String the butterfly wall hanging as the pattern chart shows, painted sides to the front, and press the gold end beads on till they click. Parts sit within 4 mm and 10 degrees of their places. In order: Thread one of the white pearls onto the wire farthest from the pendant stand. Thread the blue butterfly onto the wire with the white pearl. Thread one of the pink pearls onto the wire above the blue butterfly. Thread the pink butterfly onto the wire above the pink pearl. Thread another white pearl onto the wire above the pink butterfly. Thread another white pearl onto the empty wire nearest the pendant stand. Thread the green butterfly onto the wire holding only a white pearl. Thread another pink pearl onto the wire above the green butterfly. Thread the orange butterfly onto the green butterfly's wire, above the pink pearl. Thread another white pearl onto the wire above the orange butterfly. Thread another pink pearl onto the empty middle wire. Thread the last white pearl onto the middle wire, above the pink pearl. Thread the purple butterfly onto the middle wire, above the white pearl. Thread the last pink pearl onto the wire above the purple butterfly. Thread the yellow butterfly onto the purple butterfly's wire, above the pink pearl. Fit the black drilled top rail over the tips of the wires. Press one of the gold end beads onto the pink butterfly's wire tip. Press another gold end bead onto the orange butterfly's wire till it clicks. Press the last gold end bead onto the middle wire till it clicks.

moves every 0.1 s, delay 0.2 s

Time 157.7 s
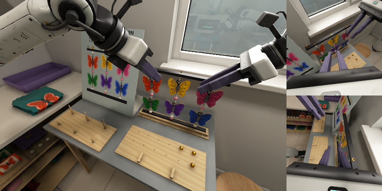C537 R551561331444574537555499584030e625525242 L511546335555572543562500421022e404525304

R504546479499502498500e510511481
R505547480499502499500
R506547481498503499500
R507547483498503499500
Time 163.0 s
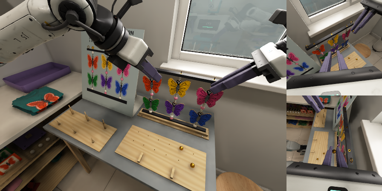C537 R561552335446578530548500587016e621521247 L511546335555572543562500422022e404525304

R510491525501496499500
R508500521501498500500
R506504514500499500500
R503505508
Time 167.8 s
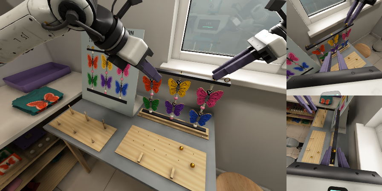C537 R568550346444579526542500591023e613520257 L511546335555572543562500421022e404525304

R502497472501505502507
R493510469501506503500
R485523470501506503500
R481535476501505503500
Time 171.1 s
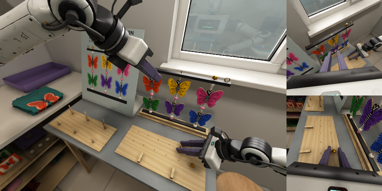C537 R542628320445571544563500577030e626553239 L511546335555572543562500421022e404525304

hold
hold
hold
hold
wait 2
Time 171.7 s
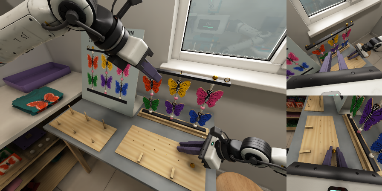C537 R542628320445571544563500577016e626553239 L511546335555572543562500421022e404525304

hold
R500496500
R500491500
R499484501
R498476503
R495468506e500483505
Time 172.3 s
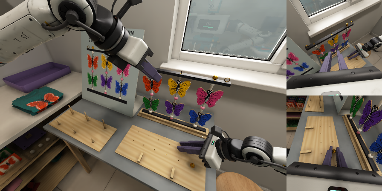C537 R542626320445571544563500577016e627551238 L511546335555572543562500421022e404525304

R492462510
R489458514
R488456516
R487455518
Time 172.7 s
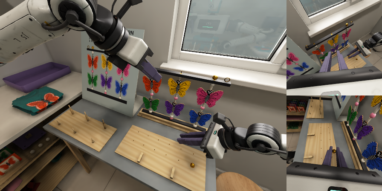C537 R540610324445571544563500577016e626544241 L511546335555572543562500421022e404525304

R486455519
R486456520
R486457521e486478519
R486457521e484477519
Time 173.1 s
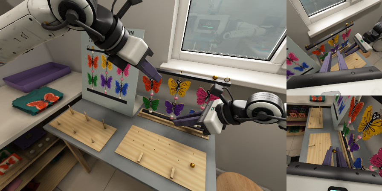C537 R534590332445571544563501578016e622536249 L511546335555572543562500421022e404525304

R485457522e482482520
R485458523e480483520
R485459524
R484460526
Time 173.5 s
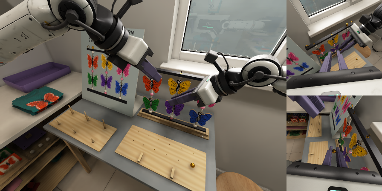C537 R527571341445571544563501578016e614527258 L511546335555572543562500421022e404525304

R483462528
R483466531
R483470534
R483479535
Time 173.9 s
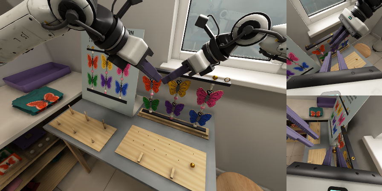C537 R520553353445571544563501578016e600520268 L511546335555572543562500422022e404525304

R484489535
R487499530
R490506524
R494507516
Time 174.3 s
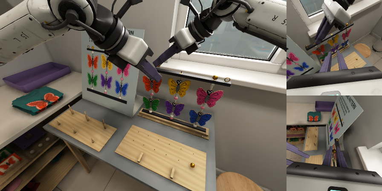C537 R512546368445571543563501578016e583518276 L511546335555572543562500422022e404525304

R497506508
R499503504
hold
hold
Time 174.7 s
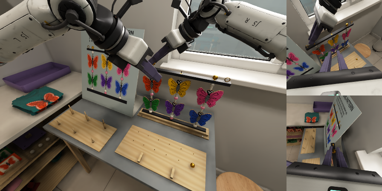C537 R510548374445571544563500578016e577520278 L511546335555572543562500421022e404525304

hold
R501501500
R500502500
R500503500499500500500
R500504500
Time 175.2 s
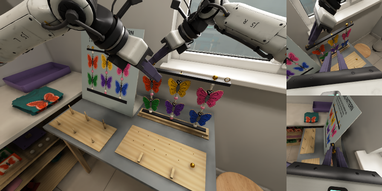C537 R510549374445571545563500577016e577520278 L511546335555572543562500421022e404525304

R500504500
R500505500
R500504500
R500503500
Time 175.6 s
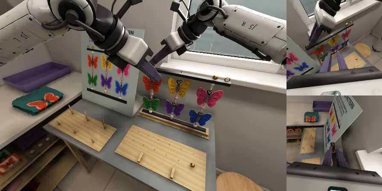C537 R510550374445571544563501577016e577521278 L511546335555572543562500421022e404525304

hold
hold
hold
R500501500
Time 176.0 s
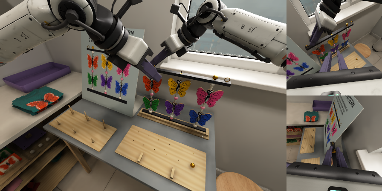C537 R510551374445571544563501577016e578521279 L511546335555572543562500421022e404525304

R500503500
R500505500
R500507500
R500509500
R500512500
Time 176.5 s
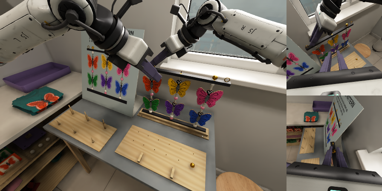C537 R509552374445570545563501577016e578522279 L511546335555572543562500421022e404525304

R500514500
R500516500
R500518500
R500501501499500499500
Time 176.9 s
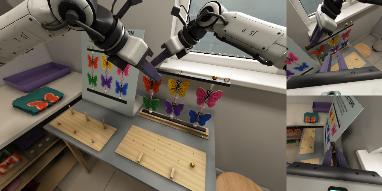C537 R510552374444569545563500577016e580523279 L511546336555572543562500421022e404525304

hold
hold
hold
hold
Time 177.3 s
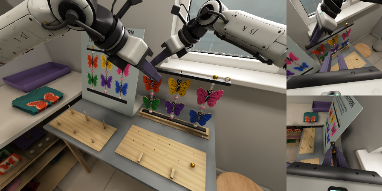C537 R510552374445570545563501577016e579522278 L511546335555572543562500421022e404525304

hold
hold
R500502499499500499510
R500502499499500499507
R500502500
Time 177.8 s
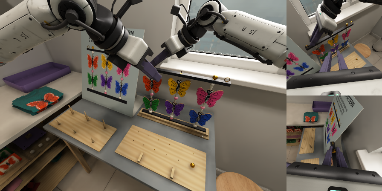C537 R510552374445571545563500577016e579522278 L511546335555572543562500421022e404525304

hold
hold
hold
R501498499
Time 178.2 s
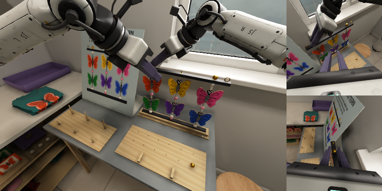C537 R510552374445571544563501577023e578522278 L511546335555572543562500421022e404525304

R503495498
R507491494
R512487488500501500500
R517485483499504499500
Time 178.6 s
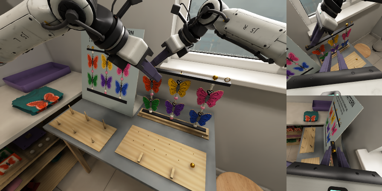C537 R511550373445571544563500577023e580521277 L511546335555572543562500421022e404525304

R520487477498507498500
R521492472498511498507
R522501468497515498500
R521509467497517498500
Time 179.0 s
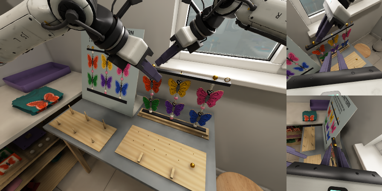C537 R519545363452573549572500570023e593515270 L511546335555572543562500421022e404525304

R519516470497518499500
R518522472497518499500
R516525473497518499500
R515528473497519499500
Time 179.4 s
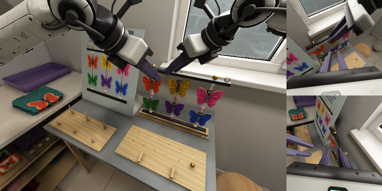C537 R528551349469575558588500547030e604509260 L511546335555572543562500421022e404525304

R515531473497519499500
R514532474498519500500e501493495
R513533475498519500500
R512535474498519500500
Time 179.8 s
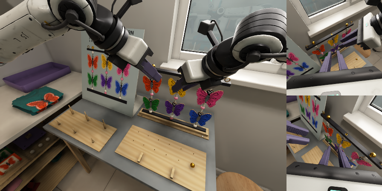C537 R535565337487577562598501520030e607506255 L511546335555572543562500421022e404525304

R512537473498519500500
R511537473498519500500
R511538473499519500500e487506514
R510539472499519500500
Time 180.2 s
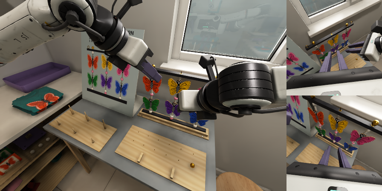C537 R540581326505579562600501491030e605508259 L511546335555572543562500421022e404525304

R509539472499519500500
R508539471499519500500
R508540470499519500500e480520522
R508539470499518500500
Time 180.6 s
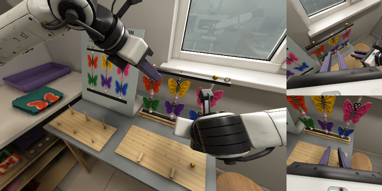C537 R545598313522579557593501463030e598514267 L511546335555572543562500421022e404525304

R506536471499517500500
R505531476500514500500
R504522483500510500500
R502513489499506500500
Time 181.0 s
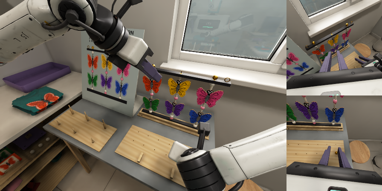C537 R548614301535579549581501441030e590526275 L511546335555572543562500421022e404525304

R501506495499503500500
R500501499
hold
hold
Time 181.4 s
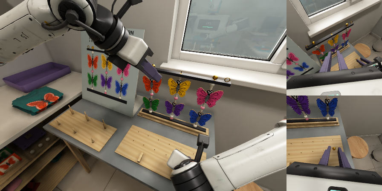C537 R548617298538580547577500436030e588529276 L511546335555572543562500421022e404525304

R502504502
R504510504
R505516506e499505501
R506519507e499506501
R506518507e501509500
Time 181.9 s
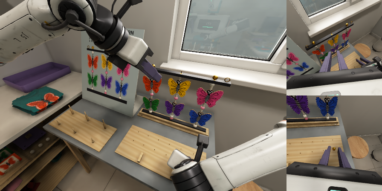C537 R549620299538580547577500436030e588531276 L511546335555572543562500421022e404525304

R505515506e504511499
R504509505e503506499
R502505503
hold
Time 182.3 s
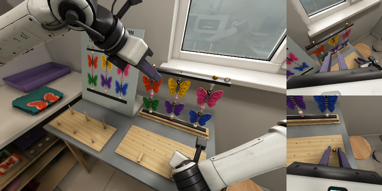C537 R552628302539580547577500436030e589534276 L511546335555572543562500421022e404525304

R500501500
R500500500500500500470
R500500500
hold
hold
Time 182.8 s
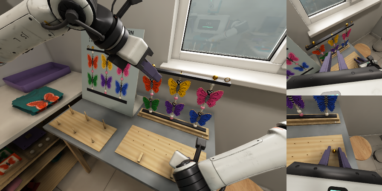C537 R552628302538580547577500436030e589534276 L511546335555572543562500421022e404525304

hold
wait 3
R500497500
R500492500
R500484502500498500500
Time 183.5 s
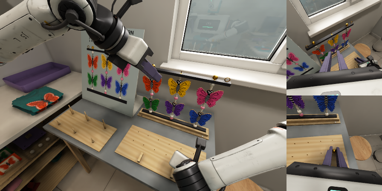C537 R552628302538580547577500436016e589534276 L511546335555572543562500421022e404525304

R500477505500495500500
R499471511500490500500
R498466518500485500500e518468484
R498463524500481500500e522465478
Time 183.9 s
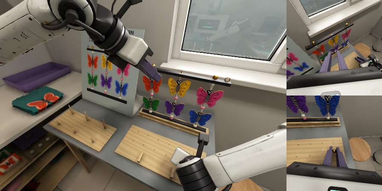C537 R552620304535580549581500441016e594526273 L511546335555572543562500421022e404525304

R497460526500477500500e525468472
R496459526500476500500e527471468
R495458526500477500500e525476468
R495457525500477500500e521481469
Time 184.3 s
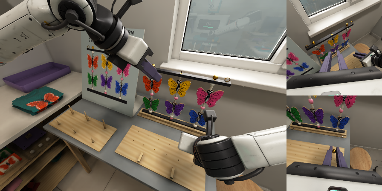C537 R551603314519580557595500469016e604512261 L511546335555572543562500421022e404525304

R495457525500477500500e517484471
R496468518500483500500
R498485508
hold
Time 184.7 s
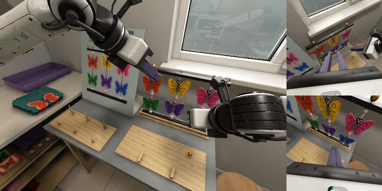C537 R549584326499580560600500502000e611505250 L511546335555572543562500421022e404525304

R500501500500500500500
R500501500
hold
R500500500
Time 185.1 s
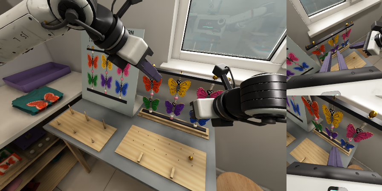C537 R548583326497580560600500505000e612505250 L511546335555572543562500421022e404525304

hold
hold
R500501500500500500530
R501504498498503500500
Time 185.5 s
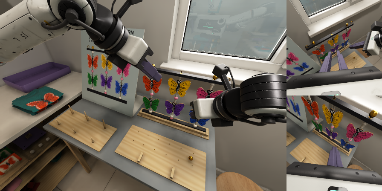C537 R548582326497580560600500505000e612505250 L511546335555572543562500421022e404525304

R503508496495508500500
R505514493491514501500
R506520490487519502500
R506523489485522503500
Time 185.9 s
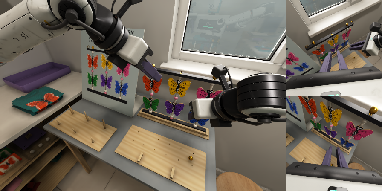C537 R549585325501583555600501497030e609505253 L511546335555572543562500421022e404525304

R506525487484524504500e484505518
R506525486485525505500
R506525486485526507500
R505525487486526509500
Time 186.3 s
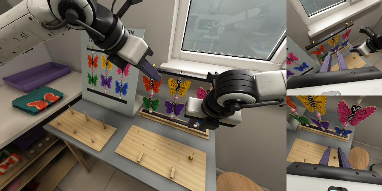C537 R552596320512594532593501462030e603507260 L511546335555572543562500422022e404525304

R503525487487525510500
R502524487488525511500
R502524488489525512500
R502522490491523513500
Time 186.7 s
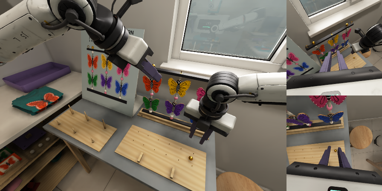C537 R554607314506600507570501429030e604516263 L511546335555572543562500421022e404525304

R501519492493520512500
R500513494495515508500
R500508496497510505500
R500504498
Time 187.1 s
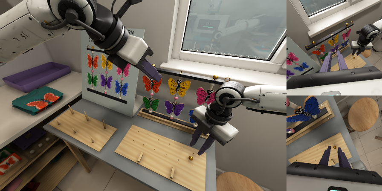C537 R554616309488599495542500409030e610524261 L511546335555572543562500421022e404525304

R500501500500501501500
hold
hold
R500504500500502500500
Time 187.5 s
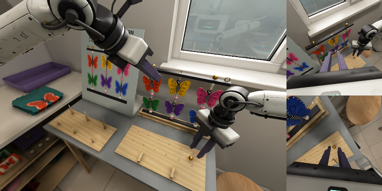C537 R554618309484599494536500407030e611525260 L511546335555572543562500421022e404525304

R499508499500505500500e499500501
R499512498500509500500e499500501
R499515498500512500500
R499516499500511500500
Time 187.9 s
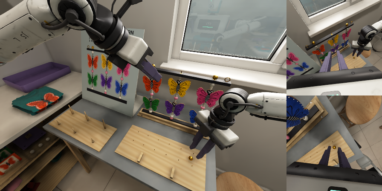C537 R554620308484599495531500405030e611526260 L511546335555572543562500421022e404525304

R499515499500508500500
R499512500500504500500
R500509500
R500506500
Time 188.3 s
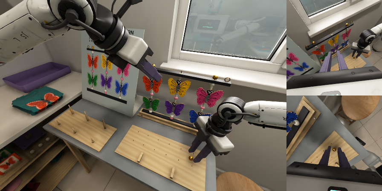C537 R553627308483598497517500401030e611528261 L511546335555572543562500421022e404525304

R500504500
R500502500
hold
R500500500500500500470
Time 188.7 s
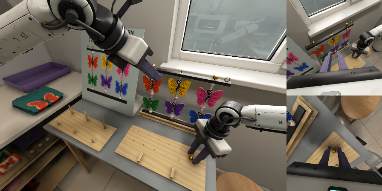C537 R553629308483598497517500401030e611529261 L511546335555572543562500421022e404525304

hold
hold
hold
hold
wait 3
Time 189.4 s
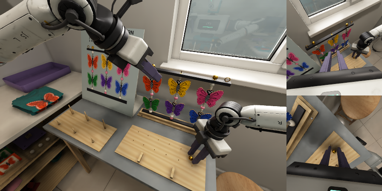C537 R553629308483599497517500401016e611529261 L511546335555572543562500421022e404525304

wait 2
R500497500
R500495500500500499500
R500495500501498495500
R500497500502495491500
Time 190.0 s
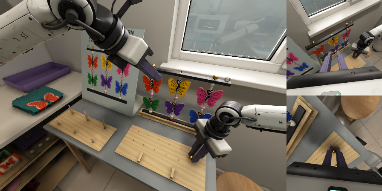C537 R553628308484599497517500401016e611529261 L511546335555572543562500421022e404525304

R500497501502494489500
R500497501503494488500
R500498500503494487500
R500498500504493487500
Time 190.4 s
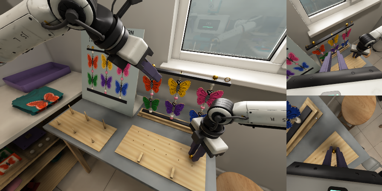C537 R553627308499600500525500403016e604524266 L511546335555572543562500421022e404525304

R500498501504492487500
R501498501505493486500
R500499500505493486500
R500499500506492486500
